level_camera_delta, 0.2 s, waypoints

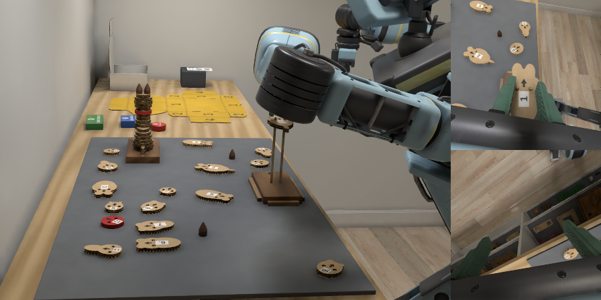R 362 320 1690, 0 100 0, -21 0 -98, 110. L 142 306 1312, 3 73 69, 100 0 -5, 31. Base. Camera 515, 1 30 96, 100 -4 0

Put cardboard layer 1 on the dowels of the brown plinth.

R500500501 L501505501501500500500 B500500500
